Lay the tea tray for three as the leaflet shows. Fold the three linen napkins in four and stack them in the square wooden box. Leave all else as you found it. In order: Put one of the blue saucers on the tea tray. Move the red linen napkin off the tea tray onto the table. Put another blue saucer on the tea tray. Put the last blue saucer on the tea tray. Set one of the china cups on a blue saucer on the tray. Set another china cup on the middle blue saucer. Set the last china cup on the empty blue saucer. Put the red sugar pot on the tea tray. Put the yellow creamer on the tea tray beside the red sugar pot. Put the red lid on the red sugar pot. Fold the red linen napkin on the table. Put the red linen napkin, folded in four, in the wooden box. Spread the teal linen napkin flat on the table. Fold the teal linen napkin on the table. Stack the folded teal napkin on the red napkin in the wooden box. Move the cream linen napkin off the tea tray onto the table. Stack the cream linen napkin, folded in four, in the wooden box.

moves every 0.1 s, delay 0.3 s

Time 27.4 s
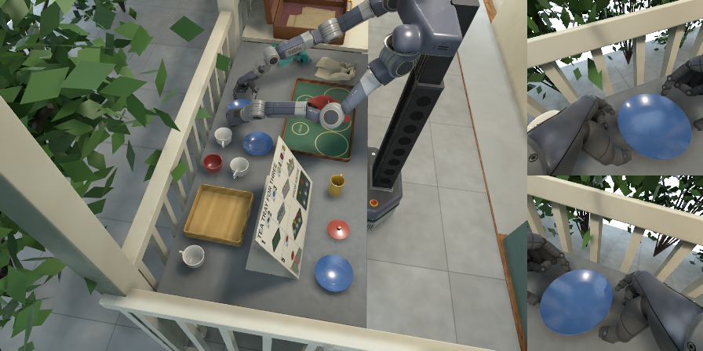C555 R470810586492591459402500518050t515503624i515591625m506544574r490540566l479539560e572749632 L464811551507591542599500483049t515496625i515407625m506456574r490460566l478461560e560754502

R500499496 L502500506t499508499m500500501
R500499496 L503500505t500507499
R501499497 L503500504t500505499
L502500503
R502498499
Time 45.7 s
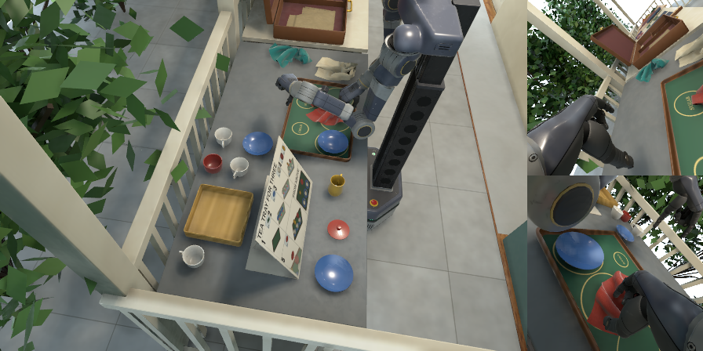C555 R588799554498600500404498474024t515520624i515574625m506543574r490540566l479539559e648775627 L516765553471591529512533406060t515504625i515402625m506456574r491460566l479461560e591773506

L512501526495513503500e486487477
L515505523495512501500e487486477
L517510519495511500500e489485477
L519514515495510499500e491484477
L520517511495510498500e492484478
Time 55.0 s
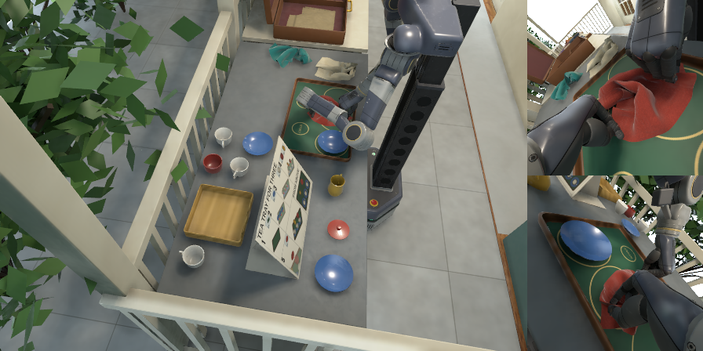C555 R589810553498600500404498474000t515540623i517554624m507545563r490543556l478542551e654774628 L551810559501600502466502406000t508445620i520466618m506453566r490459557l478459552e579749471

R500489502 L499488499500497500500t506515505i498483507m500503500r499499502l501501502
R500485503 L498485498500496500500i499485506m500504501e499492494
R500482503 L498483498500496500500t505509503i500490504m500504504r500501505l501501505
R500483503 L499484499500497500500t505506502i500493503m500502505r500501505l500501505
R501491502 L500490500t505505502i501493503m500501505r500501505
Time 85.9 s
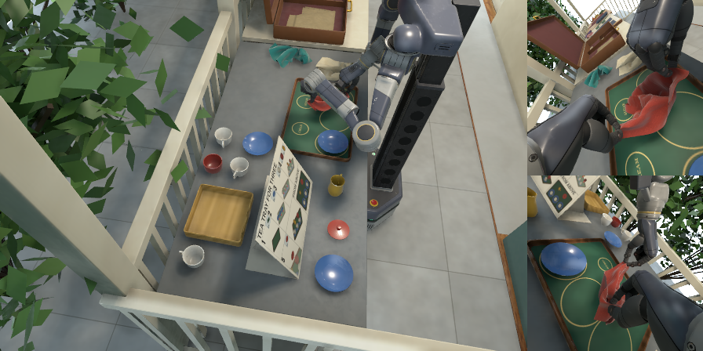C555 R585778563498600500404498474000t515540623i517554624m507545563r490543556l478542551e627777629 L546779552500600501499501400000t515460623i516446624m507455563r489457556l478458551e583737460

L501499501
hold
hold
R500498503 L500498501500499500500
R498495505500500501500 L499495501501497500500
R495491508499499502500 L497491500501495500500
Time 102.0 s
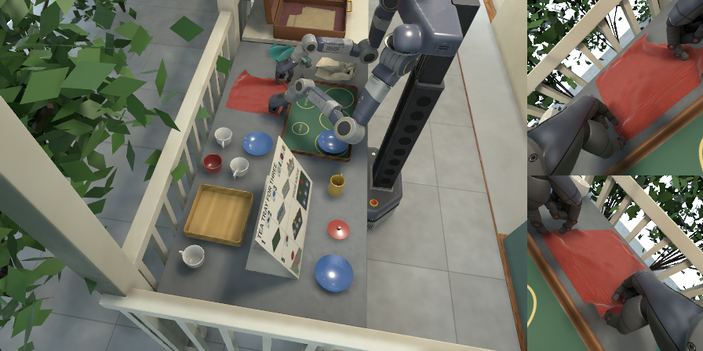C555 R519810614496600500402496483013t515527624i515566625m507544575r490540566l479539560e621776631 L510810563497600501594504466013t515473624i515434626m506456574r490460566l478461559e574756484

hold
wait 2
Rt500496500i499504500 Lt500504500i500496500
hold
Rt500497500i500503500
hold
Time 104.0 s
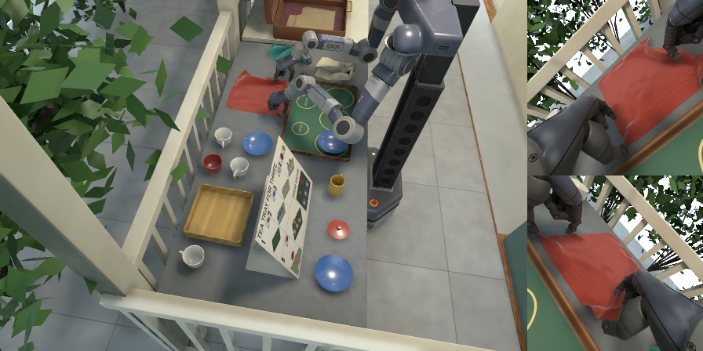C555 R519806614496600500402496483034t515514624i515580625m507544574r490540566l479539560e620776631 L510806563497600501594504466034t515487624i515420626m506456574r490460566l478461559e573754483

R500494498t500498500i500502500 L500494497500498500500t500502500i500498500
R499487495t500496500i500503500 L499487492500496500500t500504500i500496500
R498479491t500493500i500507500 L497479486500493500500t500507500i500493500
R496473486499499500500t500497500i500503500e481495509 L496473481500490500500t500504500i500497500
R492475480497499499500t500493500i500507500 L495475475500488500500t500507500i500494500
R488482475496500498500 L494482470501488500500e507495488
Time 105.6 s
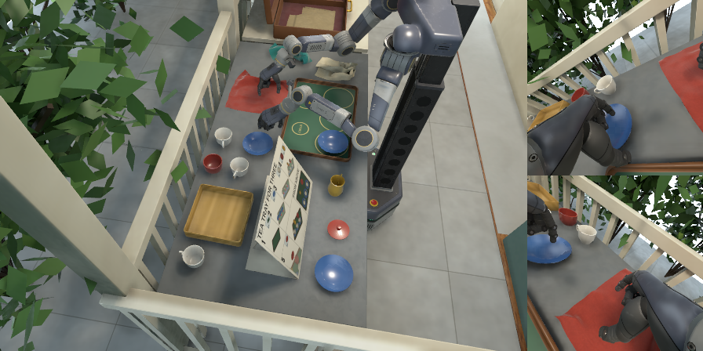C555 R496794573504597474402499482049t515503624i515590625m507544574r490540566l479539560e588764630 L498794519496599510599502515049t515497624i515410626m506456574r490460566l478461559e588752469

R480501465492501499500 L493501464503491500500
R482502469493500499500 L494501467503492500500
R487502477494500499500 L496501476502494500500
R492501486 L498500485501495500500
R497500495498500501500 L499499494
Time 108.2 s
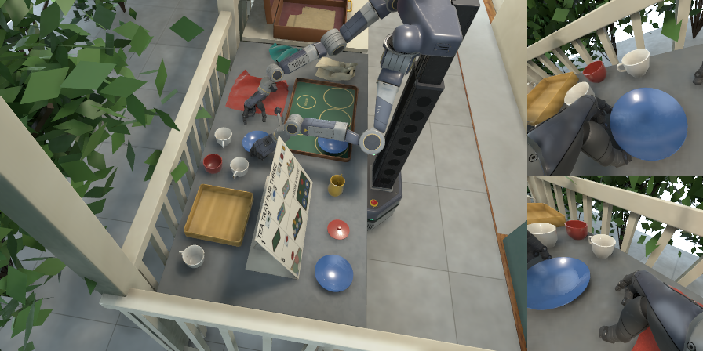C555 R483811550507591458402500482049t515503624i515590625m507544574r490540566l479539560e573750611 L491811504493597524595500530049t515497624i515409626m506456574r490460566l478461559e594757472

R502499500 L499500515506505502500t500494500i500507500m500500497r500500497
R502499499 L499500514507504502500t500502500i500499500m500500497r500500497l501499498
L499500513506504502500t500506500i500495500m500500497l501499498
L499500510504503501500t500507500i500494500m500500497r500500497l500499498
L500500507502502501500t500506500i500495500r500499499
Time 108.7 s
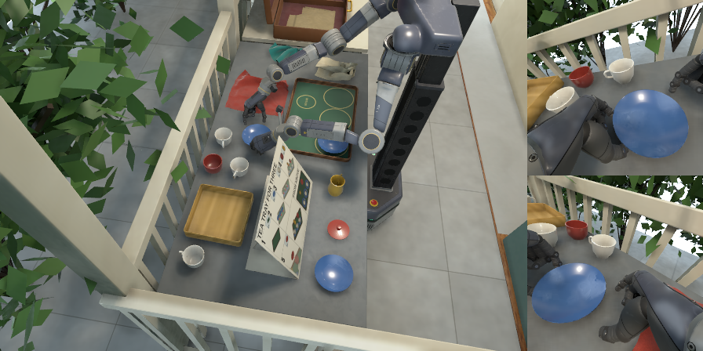C555 R483811549507591458402500482049t515503624i515590625m507544574r490540566l479539560e573749610 L490811513492593537598500521032t515485625i515421626m506456570r490460562l479461556e593756471

R501498500 L500500503501501501500t500505500i500496500m500501500
R502498499 Lt500505500i500496500m500500502r500499502l500500502
R502499498 L501499501t500506500i500496500m500500507r500500505l500501504
R503499497 Lt499506500l500501504
R503498496 L501499502r500501503l500501504
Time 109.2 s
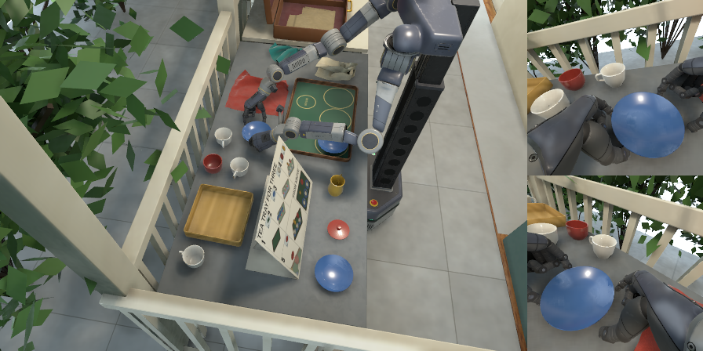C555 R483811549508591458402500482049t515503624i515590625m507544574r490540566l479539560e573749610 L489811516492591541598500518042t516492625i515413626m506456568r490459560l479460554e592756472

R503499496 Lr500500502l500500502
R502499496
R502499497 Lt500500499
R503499498
R502499499 Lt500499500
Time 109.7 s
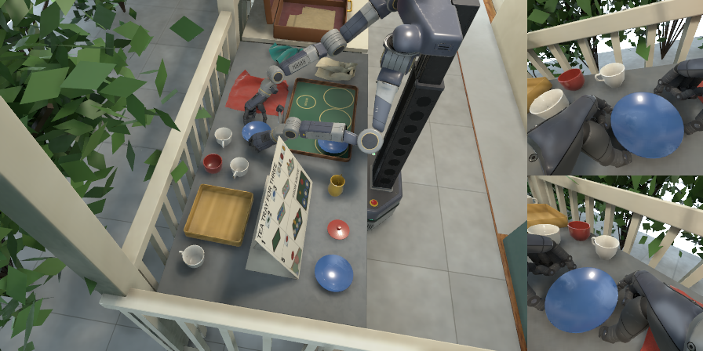C555 R483811546507591458402500482049t515503624i515590625m507544574r490540566l479539560e573748608 L489811517492591541598500518050t515498625i515410626m506456574r491460566l478461560e592756472

R502499499
hold
Lt500499500
Li500500499
hold
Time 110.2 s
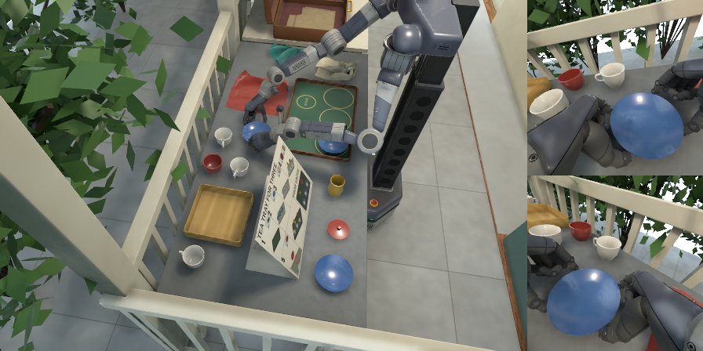C555 R484811545507591458402500482050t515503624i515591625m507544574r490540566l479539560e573748608 L489811517492591541598500518050t515498624i515410626m506456574r491460566l478461560e592756472

hold
R502498502
Ri500499500
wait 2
R502497501 L501498501
R502495501 L501496501
R502493501i500501500 L501493501
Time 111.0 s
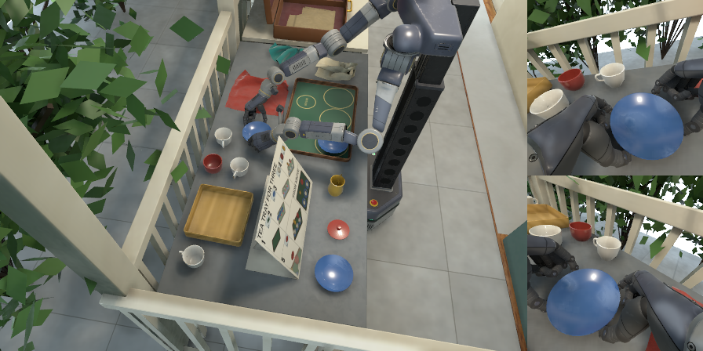C555 R484811545507591458402500482049t515503624i515590625m507544574r490540566l479539560e573748608 L489811517492591541598500518049t515497624i515410625m506456574r491460566l478461560e592756472

R503491500 L501490501
R502489500 L501489502
R502489500 L501490502
R502491500i500499500 L501492502
R502494500 L501495502i500500501
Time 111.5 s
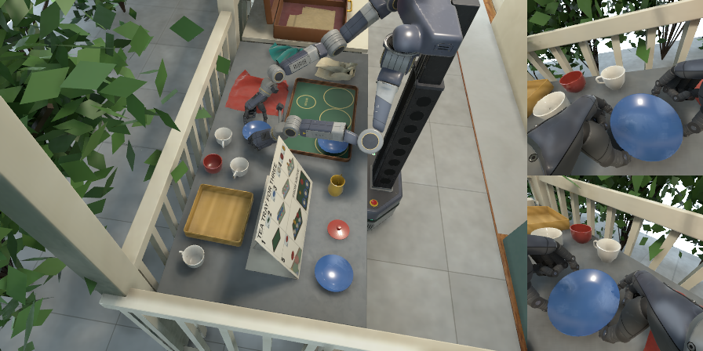C555 R484808545507591458402500482050t515503624i515591625m507544574r490540566l479539560e574749610 L489808517492591541598500518049t514497624i515410625m506456574r491460566l478461560e592756471

hold
Ri501499501
Lt502500500
Rt501501501 Lt502500501
hold
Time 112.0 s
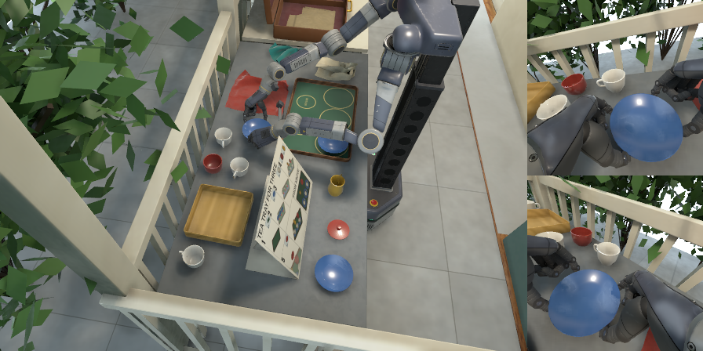C555 R484806545507591458402500482050t514503624i514591625m507544574r490540566l479539560e574750610 L489806517492591541598500518049t514497624i515409626m506456574r491460566l478461560e592755471

Rt501505500i501498500 L501498502t502497501i501499500e501508508
Rt501511500i501492500m500500498r500500498l500500498 Lt501491500i500505500m500500499r500500499l500500499e505518518
Rt502520499i502482500m500500497r500500497l501500497 Lt502483499i501514500m500500497r500500497l501500497e506521524
Rt502522499i501479500m500500497 Lt503475498i502525499e505520527
R502499500t502511499i501490500m500500497r500500497l501501497 Lt504481499i502518500m500500497r499500497e503519527
R502499500500500500500t501511498i501489498m500500497r500500497 L502500502t502484498i501514498m500500497r499500497l501500498e502517527
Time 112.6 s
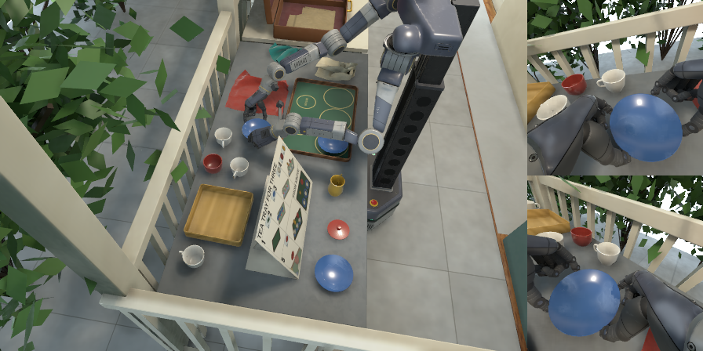C555 R484806545507591458402500482044t514507624i515589626m507544573r490540565l478539559e574750610 L489806517492591541598500518047t513495625i514410626m506456574r491460566l478461559e594761477

Rt502506500i501493499m500500497l500500498 Lm500500497l500500498e500514526
Rt502503500m500500497r500500497l500500498 Lt501494500m500500497r500500497l500500498e499511525
R502499499t501501500m500500497r500501498 Lt501499501i500501500m500500497r500499497l500500498e498510524
Rt501501500l500501499 Lt501501501i500500501m500500497l500499498e497508522
Ri500499500m500500501r500501501l500501501 Lm500500499r500498499l500499499e497506521
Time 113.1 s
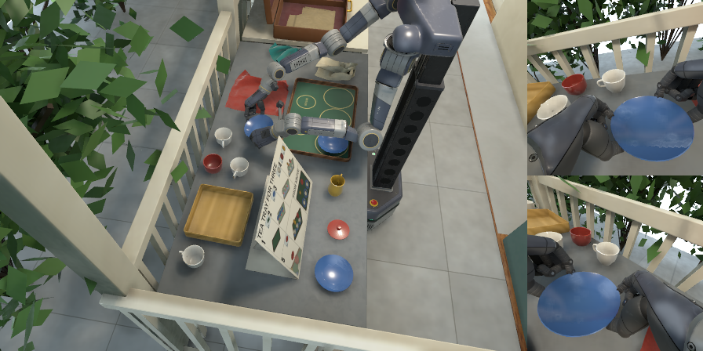C555 R484806545507591458402500483019t514525624i515572625m507544568r490540560l479540554e574750610 L489805517492591541598500518012t515471623i515432624m506456568r490460561l479461555e596770491

Rt501500500i500500501m500500502r500500502l500500502 Lm500500502r500499501l500499501e496505520
Rm500500503r500500503l500499503 Lm500500503r500500503l501500502e496504518
Rt501500501m500500503 Li500501500m500500504r500501503l501501503e496504517
Rm500500503r500500502 Lr500501503e496503517
Ri501498499l501500501 Lt500501501i501500500m500500503e495502516
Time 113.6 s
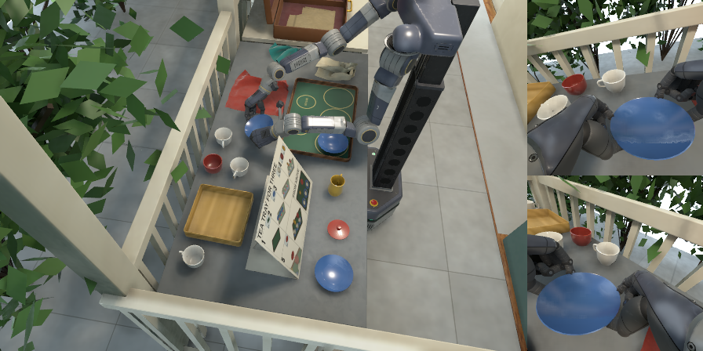C555 R484806545507591458402500483019t514524624i515573626m507544568r490541561l478540555e574750610 L489806517492591541598500518014t515473624i515430625m506456567r490458559l478459554e596773503

Rt501502500m500500502r500499502l501500501 Lr500500502l500500501e495501515
Lm500500502l500500501e495501514
Rl500500501 Lt501500500i500501500l500500501e495501514
Lm500500501r500500501l500500501e495500514
Le494499514
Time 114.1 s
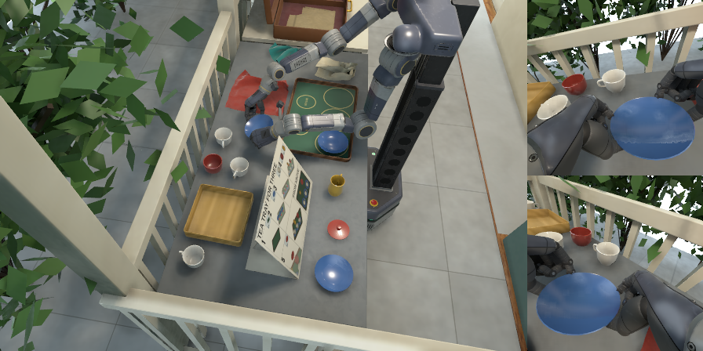C555 R484806545507591458402500483020t514524624i515573625m507543572r490540564l479539557e574750610 L489806517492591542598500518016t514474625i515429625m506456571r490459564l479461557e595775511

Rm500500501 Lm500500501e494499514
R502498499
R502496499 L501497502e496499506
R502494500 L501495502
R503492501 L502492504
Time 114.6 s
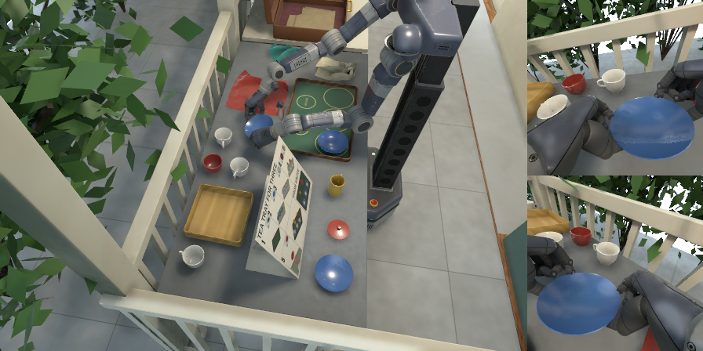C555 R484806545507591458402500483019t514524624i515573625m507543573r490540564l479539558e574750610 L489806517492591542598500518016t514474624i515429625m506457572r490459564l478461558e593775518

R505490501r500500501 L504490505500501500500
R509489504500501500500 L506489507
R513490507500502500500 L510489510500502500500
R518492510500502500500 L514491514500503500500
R522493513500503500500 L518493517500504499500
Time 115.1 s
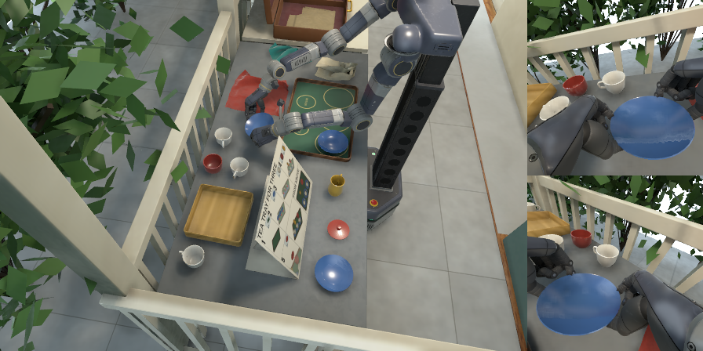C555 R485802545507591458401500483019t514524624i515573625m507543573r490540565l479539558e575752613 L490802517492591542598501518016t514474624i515429625m506457573r490459564l478461558e593775519

R526495515500503500500 L520494519500504499500
R528496517500503500500 L522496520500504500500
R528497517500504500500 L523497521500505500500
R528497517501504500500 L523497521500505500500
R529498518501503499500 L524497521500504500500
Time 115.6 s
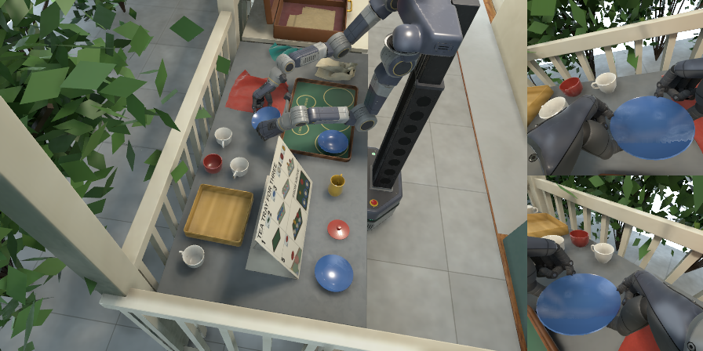C555 R496798553504590457401499489019t514524624i515573625m507543573r490540565l479539558e586763621 L500799525495591542599500512016t514474624i515429625m506457573r490459564l478461558e601777520

R530498518500503499500e527514512 L525497521500504500500
R531499518500504500500 L526498522500505500500
R533499518500504500500 L528499522500505499500
R535500519500504499500 L529499522501505499500
R535500519501504499500 L530499523501505500500
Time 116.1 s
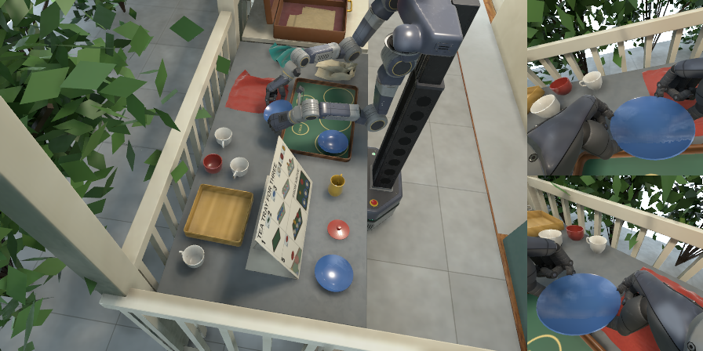C555 R510797562501590457400500496019t514525624i515573625m507543573r490540565l479539558e603772627 L511798534497591542600501505016t514474624i515429625m506457573r490459564l478461558e613777521

R536500519501503500500 L531500523500504500500
R536501519500503500500 L531500523500504500500
R536501519500504499500 L532500524500505500500
R536501519501504499500 L532500524500505500500
R536501519500503500500 L531500523500505500500
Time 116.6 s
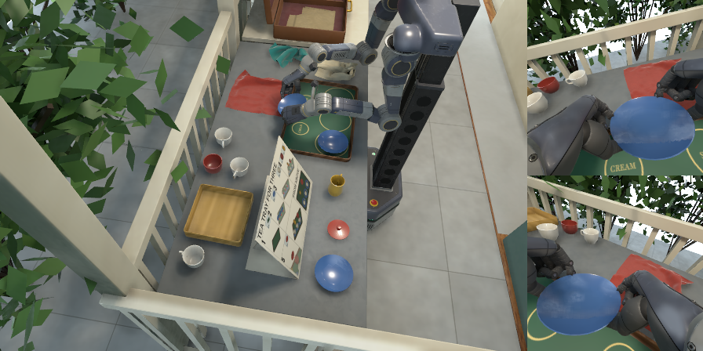C555 R530798574497590457400499505019t514525624i515573625m507543573r490540565l479539558e625777627 L529798546501591542600500497016t514474624i515429625m506457573r490459564l478461558e629776520

R536501519500503500500 L531500523500505500500
R536500519501504500500 L531500523500504500500
R536501519501504500500 L532501523500504499500
R536501519500504499500 L532501523500505499500
R536501519500504499500 L531500523501505500500
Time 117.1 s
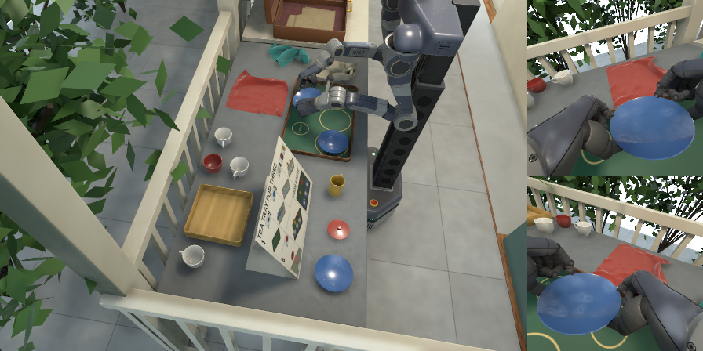C555 R547798584495590458401500512019t514525624i515573625m507543573r490540565l479539558e651774622 L544798556504591541599500489016t514474624i515429625m506457573r490459564l478461558e643771516

R535501518500503500500 L531500522501504500500
R534502517500503500500 L531501521500504500500
R533503516 L530502519500503500500
R531504513500502500500 L528504517500503500500
R528505511 L527505515
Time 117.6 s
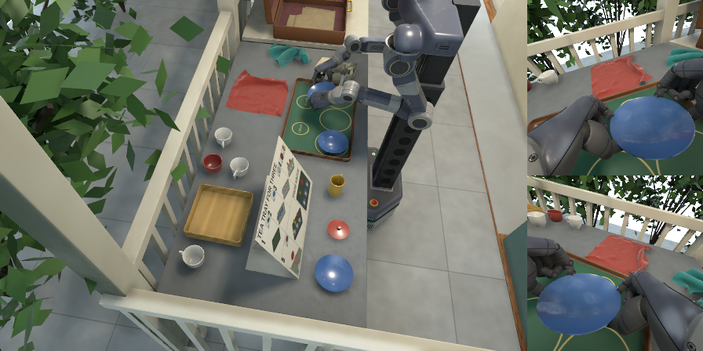C555 R566798595491590458402500519019t514525624i515573625m507543573r490540565l479539558e676762617 L561799567508591541598500482016t514474624i515429625m506457573r490459564l478461558e655763511

R526507509 L525506512
R523507506501500499500 L523507510
R521507505 L521508508
R517506504500500500500 L518506506
R513505503 L514505505
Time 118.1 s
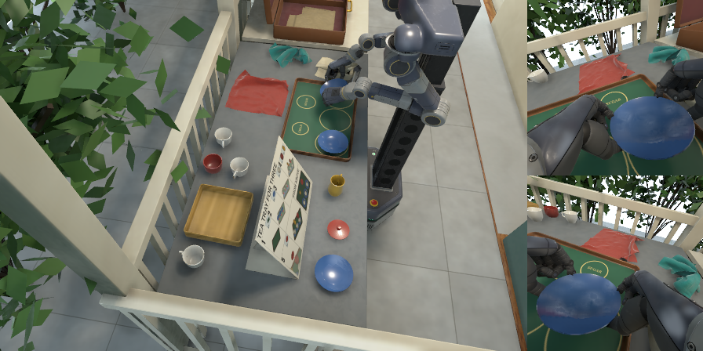C555 R582801601490590458403500522019t514525624i515573625m507543573r490540565l479539558e691747619 L575801574509591541598500479016t514474624i515429625m506457573r490459564l478461558e665754508

R509504501 L509504504
R506503500 L506502503
hold
hold
hold
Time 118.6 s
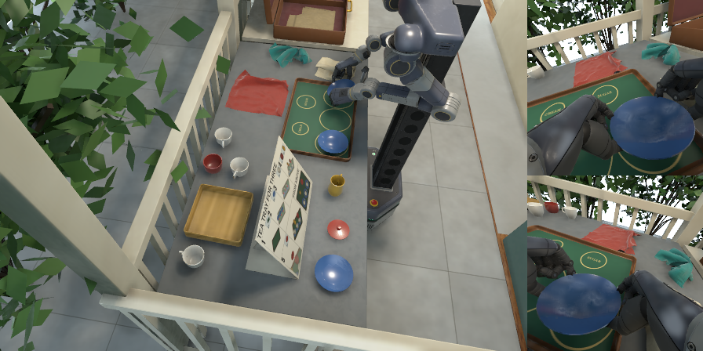C555 R589804604490591459403500523019t514525624i515573625m507543573r490540565l479539558e695740623 L582804576509591541598500479016t514474624i515429625m506457573r490459564l478461558e670749508

R500502498 L500502502
R500504498 L500504502
R500506499 L501506501
R501508499 L501508501
R501510498 L501510501
R500510498 L500510501
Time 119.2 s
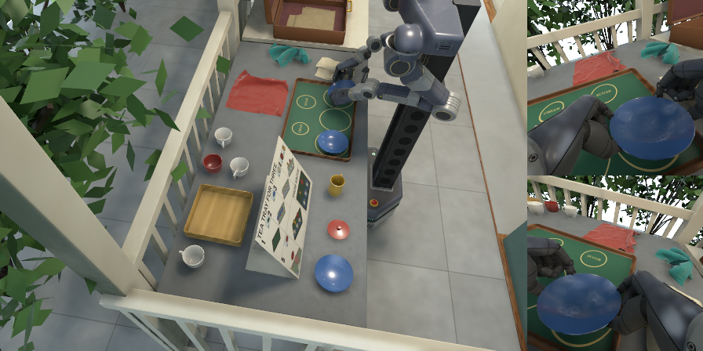C555 R589805604490591459403500523019t514525624i515573625m507543573r490540565l479539558e695740624 L583806576509591541598500479016t514474624i515429625m506457573r490459564l478461558e670749508

R500507498 L500507501
R500504498 L501505501
hold
R500501498
hold
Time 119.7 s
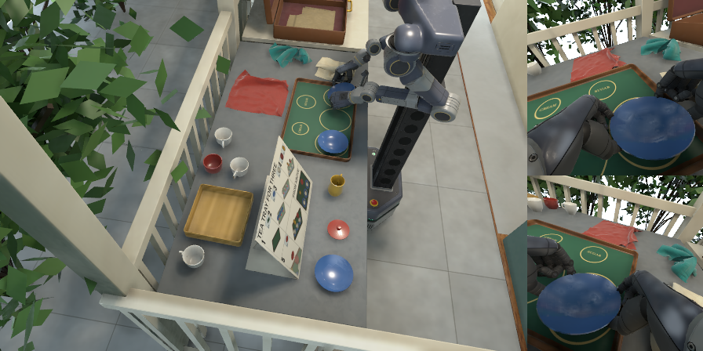C555 R590809604490591459403500523019t514525624i515573625m507543573r490540565l479539558e695741624 L583810576509591541598500479016t514474624i515429625m506457573r490459564l478461558e669750507

hold
Rt501498500i500501500l500500501 Lt500502500i500498500r500500501
Rt501489501i500509501 Lt501512501i500490501m500500501l500500501
Rt501479501i500517501m500500501r500500501 Lt500523501i500481501
Rt501477500i501518500l500500501 Lt501525501i501480500m500500501r500500501
Rt500480499i500514499 Lt500523499i500485499m500500501l501500501
Rt500486498i500507499 Lt499517498i500494499
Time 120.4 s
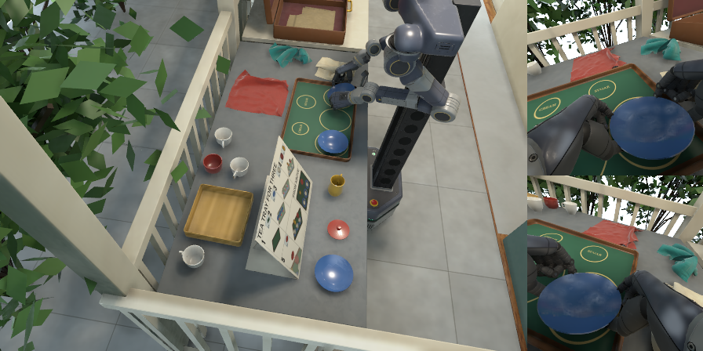C555 R590810603490590459403500523032t515516625i515582626m507543573r490540565l479539559e695742624 L583810576509591541598500478028t515481625i515419626m506457573r490459565l478461559e669750508

Ri500501500 L500501500t499512497
Li500501500
Rt500501500 Lt500496501i500503501m500500499r500500499l500500499
Rt501503500i500499500 Lt500492502m500500498r500500498l500500498
Rt501504501 Lt501492502i500503500m500500497r500500497l500500498
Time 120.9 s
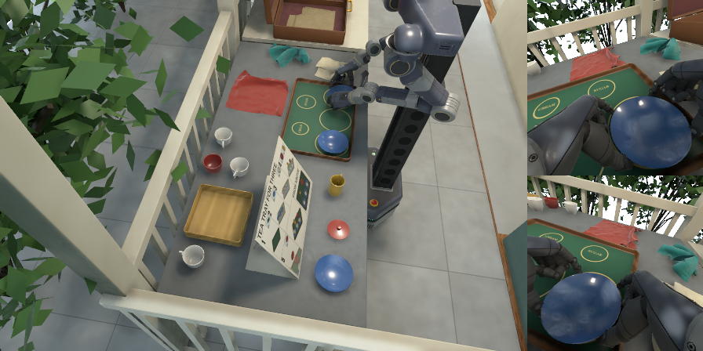C555 R590810603490591459403500522060t515494623i515594625m507543574r490540566l478539560e695742624 L583810576509591541598500478061t514508623i515406625m506457574r490459566l479461560e669750508

Rt501504501 Ll500500498
Lm500500498
Rt501503500 Lt501496500
R499500500
R498501499t501502500 Li500501500r500500499
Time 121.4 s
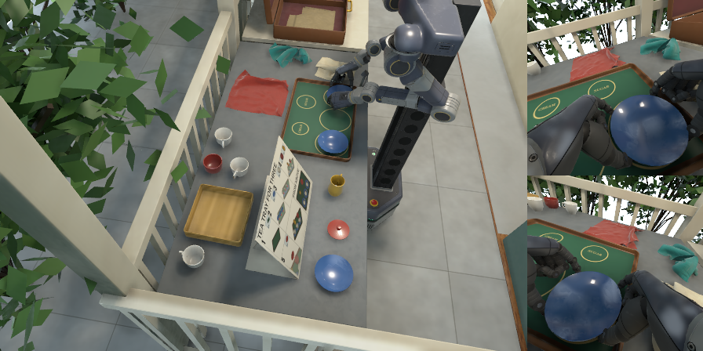C555 R590810603490591459403500522055t515498624i515594625m507543574r490540566l478539560e695742624 L583810576509591541598500478054t515502624i515408626m506457571r490459563l479461557e669750508

R498501499 Lt500497500
Lt500499500i500499500
R499500500 Li500501500m500500501r500500501l500500501
Lt500499500m500500502r500500502
Lt499500500i500499500
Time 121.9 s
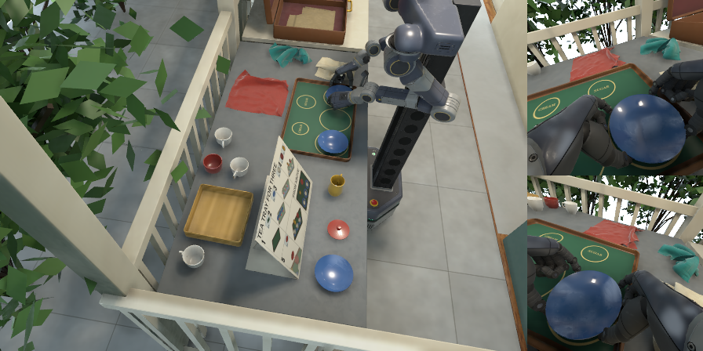C555 R589810603490591459403500522054t515500624i515594625m507543574r490540566l478539560e694742624 L583810576509591541598500478051t515499624i515409626m506457571r490460563l479461557e669750508

Rt500500501i500501500 Li500498500l500500501
R500500500i500501500 L500500499m500500501r500500501
R500500502t500497500i500503500 L499500498t500504500i500496500m500500502r500500502l500500502
R501500503i500501500 L499500497t500502500i500499500
R501500503t500494499i500503500 L499500496t500506500i500495500
R500498503t500497500i500501500 L499498496t500502500i500498500
R500496503t500497500i500503500 L499496497t500503500i500497500
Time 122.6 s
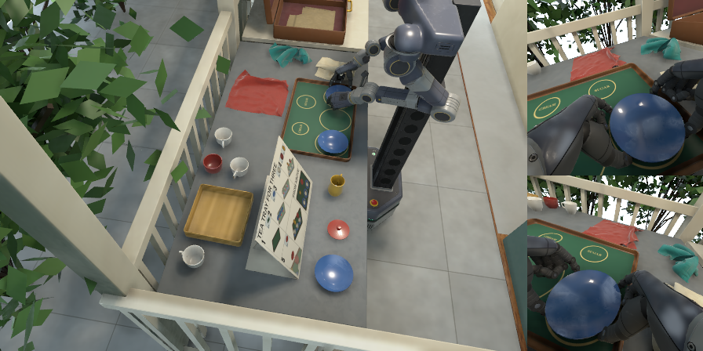C555 R589810604490591459403500522057t515498625i515596625m507543574r490540566l478539560e694742625 L583810575509591541598500478056t515502624i515405626m506457574r490460566l478461559e669750507

R501495503 L500495497
R501493503t500501500i500501500 L500492497
R500490503t500501500 L499489497
R500485504 L498486496
R501481505 L499482495
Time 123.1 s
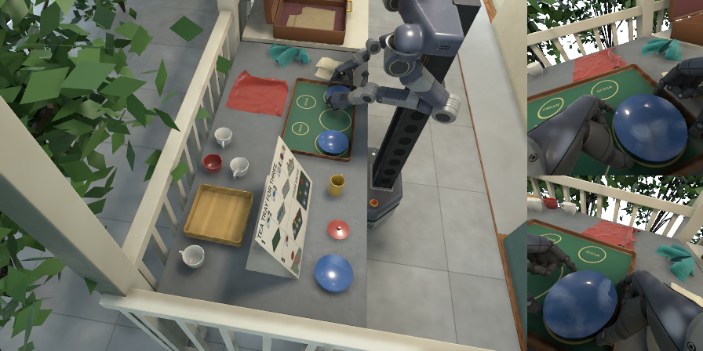C555 R590808605490591459403500522062t515494624i515599625m507543574r490540566l478539560e695741626 L583807574509591541598500478061t515505624i515401626m506457574r490460566l478461560e669749506

R502479505 L499479494
R501478506 L499478493
R501482506 L498481494
R500487504 L498487496
R500493502 L499494498
